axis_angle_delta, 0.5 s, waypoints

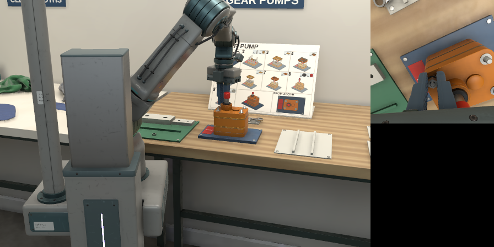R 379 -315 104, 0 0 -100, -61 -80 0, 12. Camera -1068 -212 492, 95 2 -31, 2 -100 -1

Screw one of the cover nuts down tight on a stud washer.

position: 0.2 0.6 0.2; rotation: 0.00 0.00 1.00 47.8; gripper: 2.7
